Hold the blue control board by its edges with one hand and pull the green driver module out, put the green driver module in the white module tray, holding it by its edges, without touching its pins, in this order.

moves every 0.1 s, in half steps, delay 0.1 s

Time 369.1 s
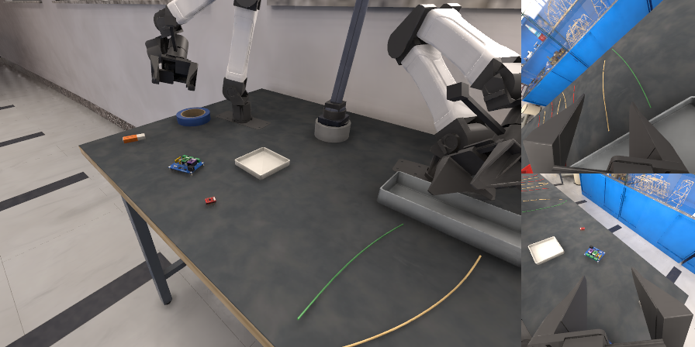C534 R442552433500555416407470480075 L571563330431543442478564574075

hold
R500500497500496506500 L493494502499506499500
R500502494499488513500 L481486507497516495494
R499502492500476524500 L464478513494532489500
R498504487499464537500 L447474520489548485495
R497506482499452550500 L432476528483562483500
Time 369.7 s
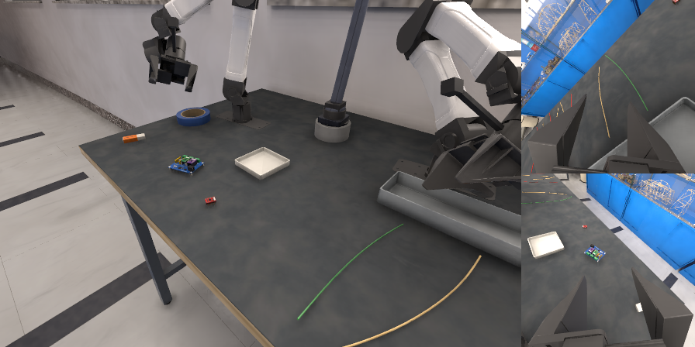C534 R442553431505555417416458467075 L565560333423546455496567574064

R499510477496444558500 L420482533476574479494
R498512475495438563500 L412488536469580478500
R497516473494434567500 L406494537463582481494
R495518472491434567500 L402502538459582485500
R498520472488434564500 L398508540455580490495
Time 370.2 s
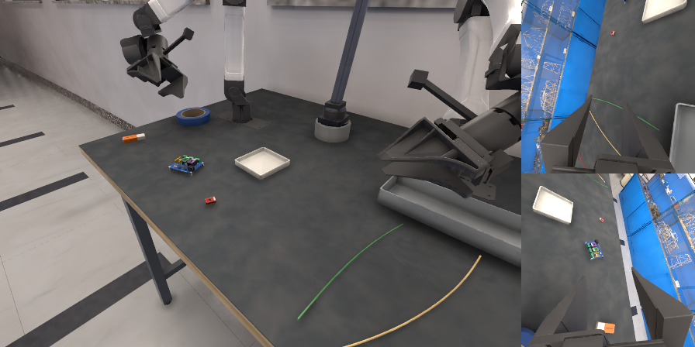C534 R443556425518556419472424441075 L543558342415553497547578541052

R497524470487434563500 L395510543453578496500
R495524469487436560500 L401512543452574500494
R494524468486436557500 L401516543451572504500
R492524469485438553500 L399518544452566509495
R491526471482440551500 L398520549455562511500
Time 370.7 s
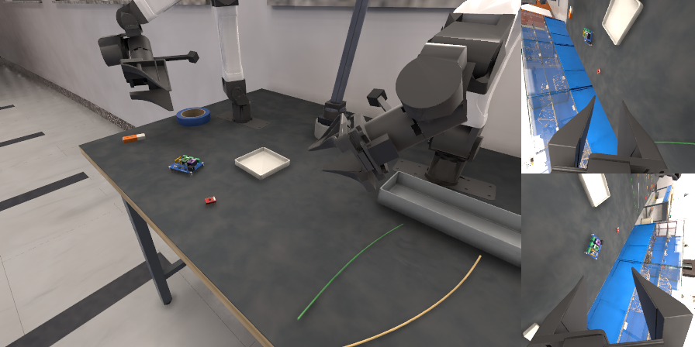C534 R443561418532559426541421455075 L519561353422557526552582476036

R491528471482442548500 L400520553456560514495
R492526469483444546500 L406520555456556517500
R494524468481444545500 L409520558457554518500
R495524466480444544500 L407522562459552519500
R495526466480444541500 L406522564459550522500
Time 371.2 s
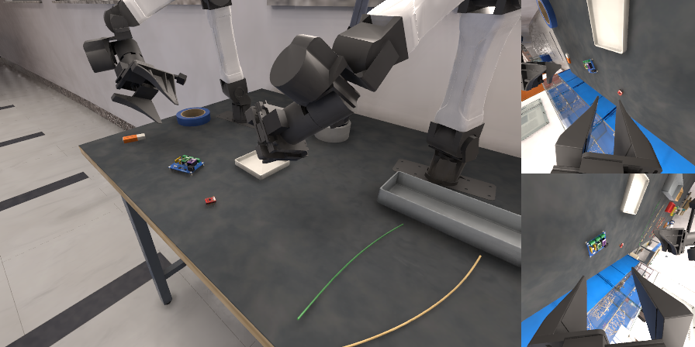C534 R442567411543561433580441498075 L496566367430559540519570431031

R498526466480442538500 L408524565458548524500
R501526466478440540500 L406528564456548525500
R504528466478438537500 L409530564458546527500
R506530466478436537500 L409528564456546528500
R508532467478436534500 L413528559456544528500
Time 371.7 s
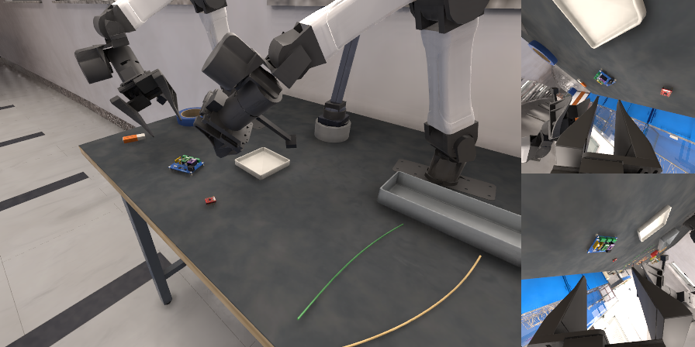C534 R443573402554565446582472549075 L475572383434560546475540412031

R511532472479438530500 L419530552458540527500
R513530477482444524500 L434532541462534522500
R513528482486450519500 L448528529467526516500
R511522488490462515500 L461522519474520511500
R505518491492472509500 L471520512481514507500
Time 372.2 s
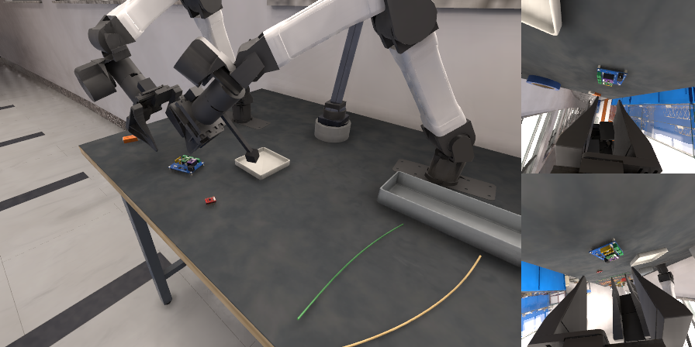C534 R446579397561569461556497583075 L460577391435561545447507415031

R504514496496480504500 L481518507488510505500
L488516505493506502500
R503508500501492501500
L495508503
R500504500 L496506502497500500500
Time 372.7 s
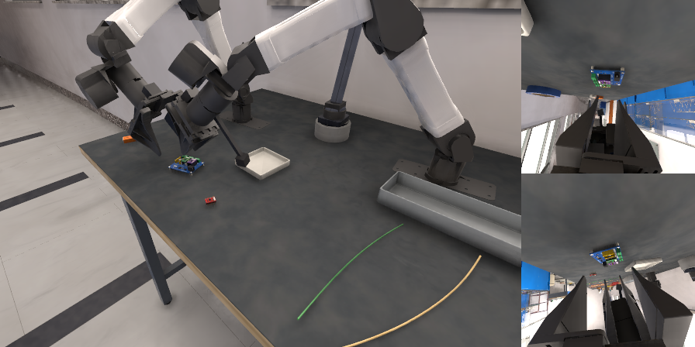C534 R446581397563569465548500588075 L458578392436562545444501417031

hold
hold
R501508499500498500500
R503516500497496500495
R506528500497494500500
R510536501500494497500
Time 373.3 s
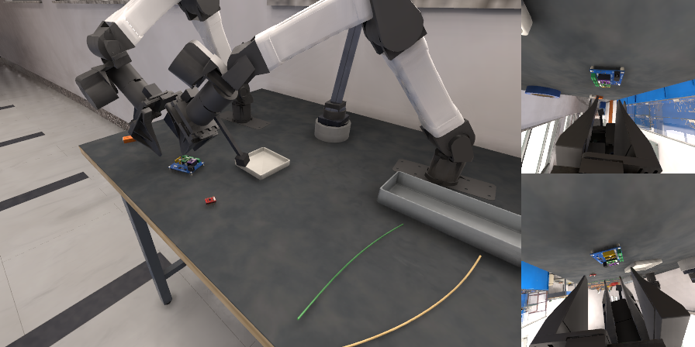C534 R446582397563569465547502588070 L458578392435562544444500417031

R507540501500494497500
R506540500
R504536498
R506530500
R504524501
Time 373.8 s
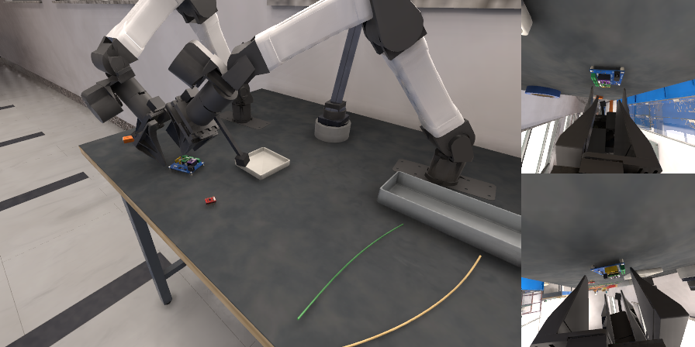C534 R447590396564569466544502590070 L458578392435562544444500417031

R504518501500500497492 L497508503
R506514500 L496516507504500498500
R506508500 L495522512510500498500
R501500501499506499492 L490530518514500499500
R501496501497512497500 L488536519514500499500
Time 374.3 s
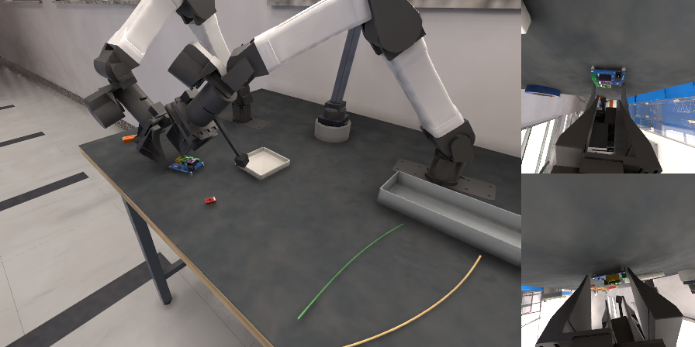C534 R447592397564569466545502589055 L457579393435560546444503417031

R506496502497516497492 L490538515511500497500
R503500505497516500500 L495534512507500495500
R496512510503510505492 L498526506
R490524518510504509500 L496516504
R483536525513500512500 L498510506503500500500
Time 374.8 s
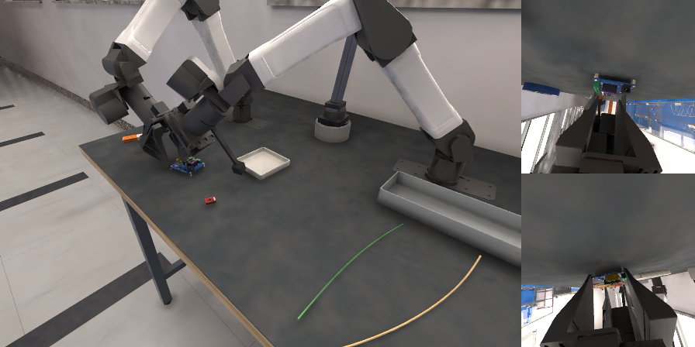C534 R447592397561568459554503584054 L455584395435558549444509417031

R478546534516498515500
R479546532518498516500 L499510504
R479546532
hold
hold
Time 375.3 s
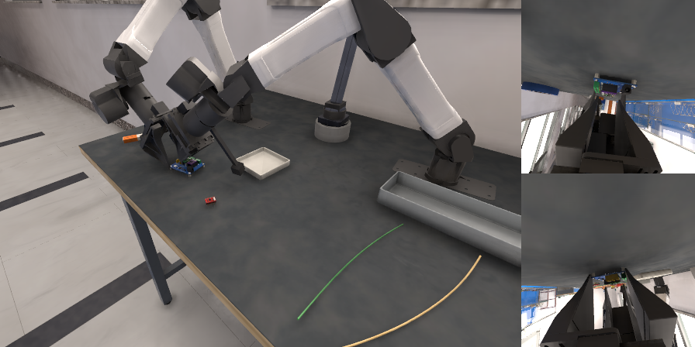C534 R447592397560568459554503584054 L454584395435557549445508417031

L499516507503494497500
L496518510503490497500
L498524509503490497500
L502524507
L502524504
L502522504
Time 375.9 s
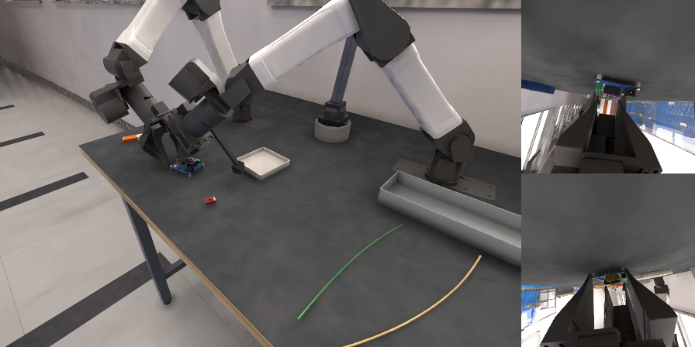C534 R447592397560568459554503584054 L454585397432557547449510414031

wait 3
L503520503
L504520501
L504520501
hold
hold
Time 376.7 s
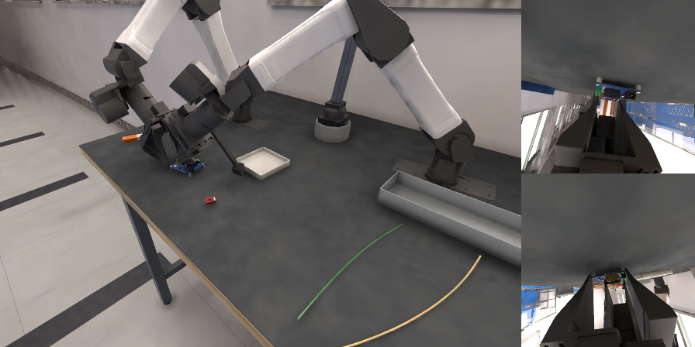C534 R447592397560568459554503584054 L453586397432557547449510414031

L500510500499500499500
L499502499500500500495
hold
L499502504500500500495
L499502501
L499502499500500500495
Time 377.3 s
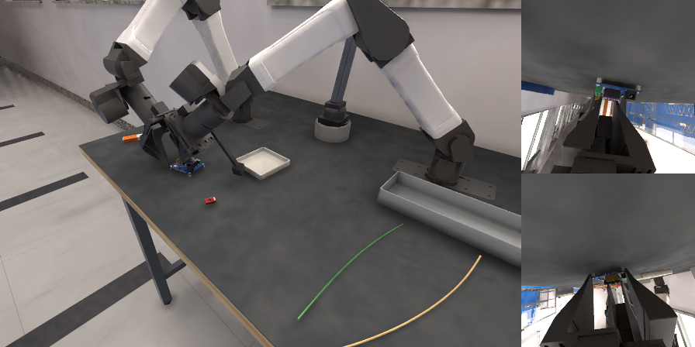C534 R447592397560568459554503584054 L453585396432556547449510414021

hold
L499498501
L494486498506500500500
L491472498511500499495
L491470498514500499500
L489468498
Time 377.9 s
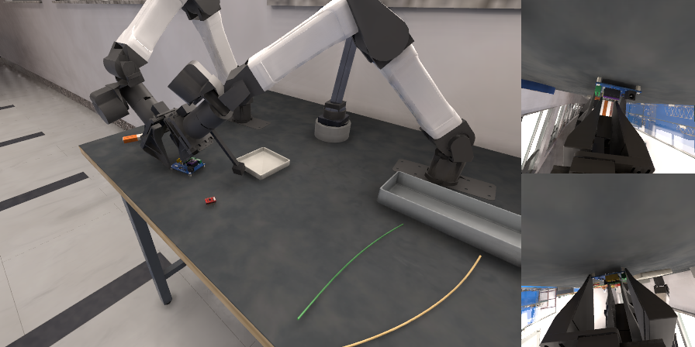C534 R447592397561568459554502584054 L454585396433557548450514415020

L483456498498500514500
L479446497487500526500
R475546531518496516500 L475444492482498529500
L477444490483498528500
L477444493489500525500
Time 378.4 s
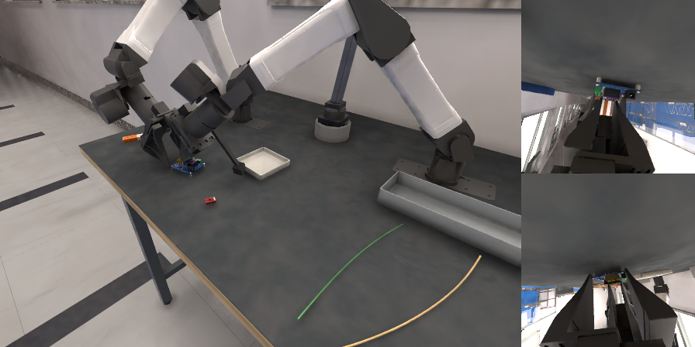C534 R447592397561568459554503584054 L454585396431557544450506414020

L478446494494500522500
L483456493505500510500
L488466495517500499500
L488468495520500496500
R475546531 L488468495517500499500
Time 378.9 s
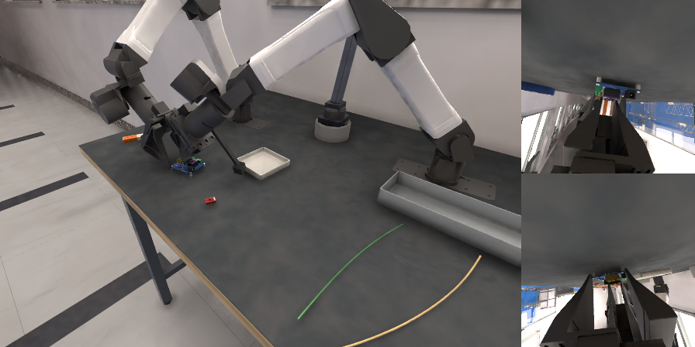C534 R448592397561568459554502584054 L454585396433557548450513414020

L489470498511500502500
L487468497506500505500
L484456497494500516500
L479446497485500526500
L478442491482498529500
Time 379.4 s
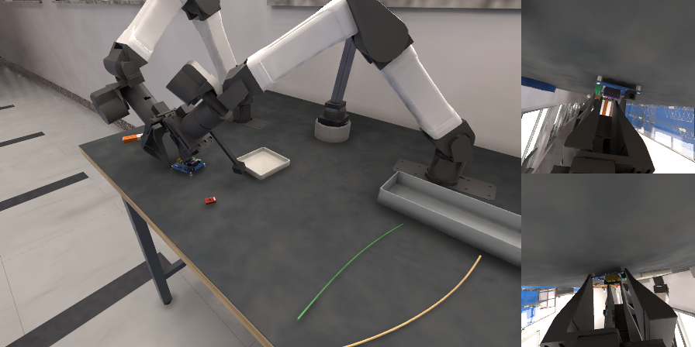C534 R447592397561568459554503584054 L454585396433557547449512415020

L478442491485498529500
L477440493489500525500
L477442493
L481450494505500510500
L487456494514500499500
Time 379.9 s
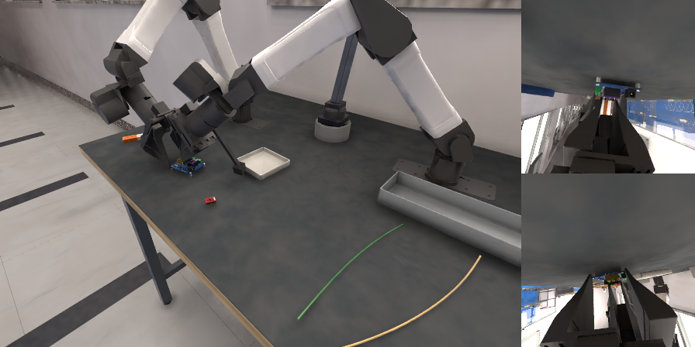C534 R448592397561568459554503584054 L454585396431557544450506414020

L487444497518500497500
L487432497514500502500
L487436497
hold
hold
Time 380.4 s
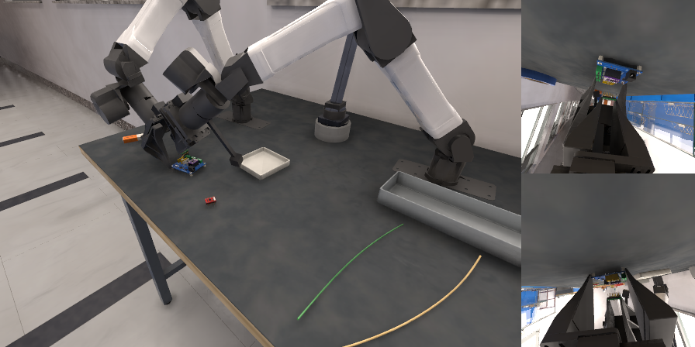C534 R448592397561568459554502584054 L452578395432555549450514415020

hold
R482534524513498512500 L513476498501500501500
R487524518510498509517 L530470497500500500500
R495512509506500505500 L558474498499502499500
R499504501500500503500 L579480498497502497500
R493504493 L592488499497502497500
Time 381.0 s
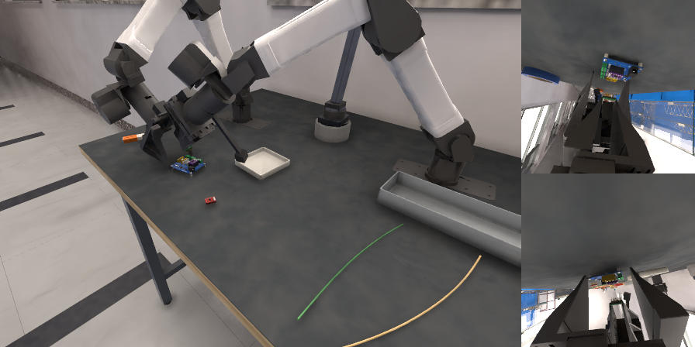C534 R449592398562567460554500584071 L459576395433556549450514415020

R491504495 L586492499496500499500
R491502495 L585498501
R491500495 L584502499497500500500
R488490495 L585506501497500500500
R487478497499502507500 L581508502494500500500
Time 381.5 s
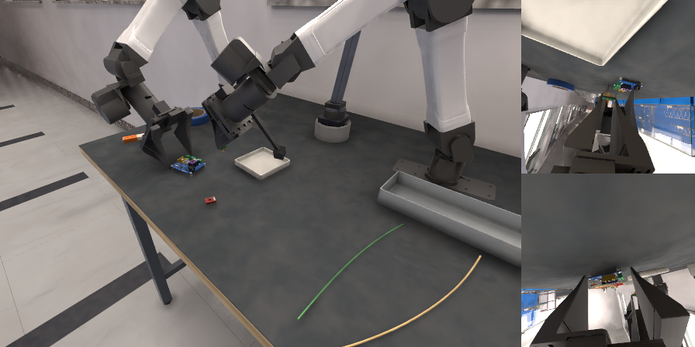C534 R449591398562567460554500584071 L481577396435559548450514415020

R484458500501506508500 L582514504
R480440504503510511503 L581520505494502500500
R475426507506514514500 L567526503
R472420510509520514500 L546528503497502500500
R475426513509520514500 L530530502497500500500
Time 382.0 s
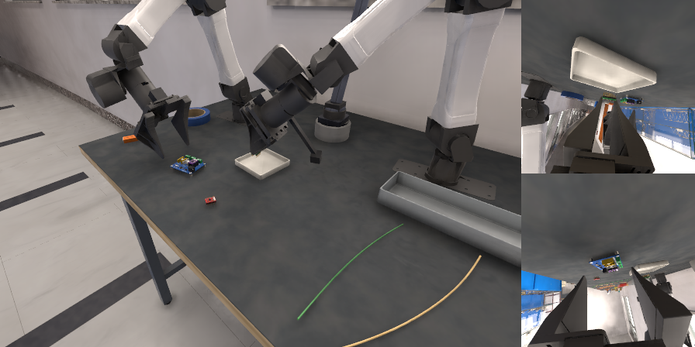C534 R446581399555573458560500580074 L499582397437562547450513415020

R480438514509518511500 L517526502496500502500
R484456512508512509500 L510520501
R488470508505510507500 L504514501
R490480505 L501512501
L501510501
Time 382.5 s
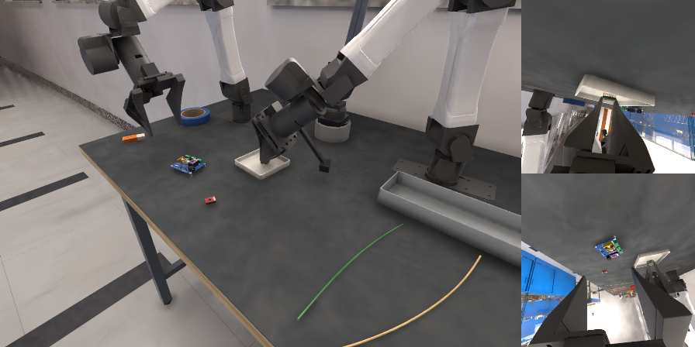C534 R442571402546578458569499573074 L502588397436562546450512414020

hold
L504512501
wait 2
L504512501
L504512501498502496513
L504510501
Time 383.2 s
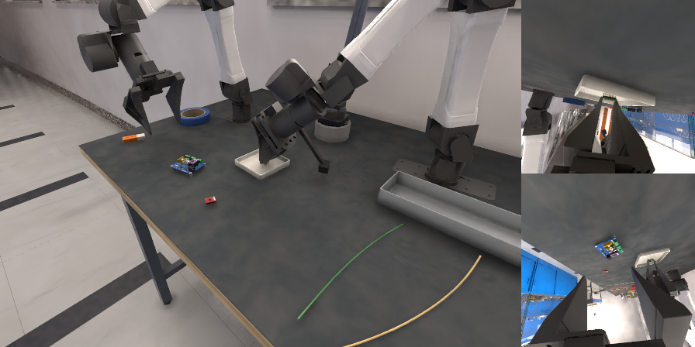C534 R442570402545578458569499572074 L502588397436562546450511414022

L503506503
hold
L497498500
L496484499499500501500
L494466500499500501510
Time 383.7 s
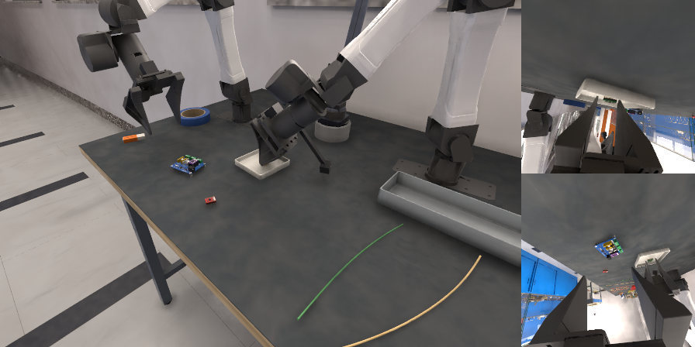C534 R442570402545578458569499572074 L502588397437563546449512415033

L499448499494502500500
L500432497489506498532
L501418496481510494500
L501410496477512490511
L505420494478510491500
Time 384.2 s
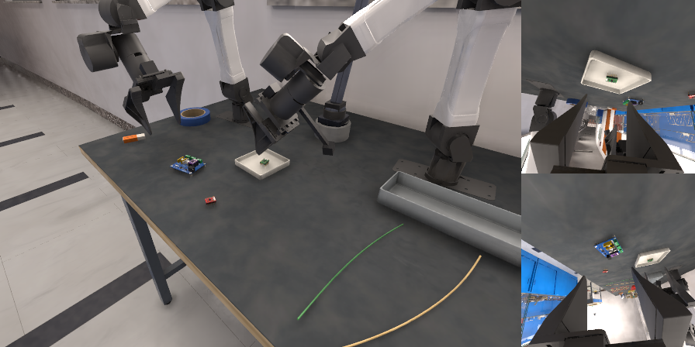C534 R442570402545578458569499572074 L503574396444572542446506416075

L510436495481508491500
L508454497484506494500
L501464499490506496500
L499480499
L499492499497502500500
